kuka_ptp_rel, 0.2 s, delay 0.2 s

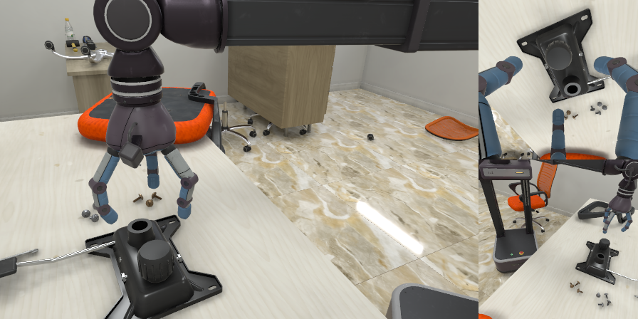R joints -35 230 231 0 -90 37, 790 514 180, 0 0 -100, 100 -4 0, 95, tips 0 -56 147, 48 28 147, -48 28 147. Torso joints 696. Camera 538 856 452, 29 -85 -45, -94 -33 3

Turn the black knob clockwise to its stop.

END
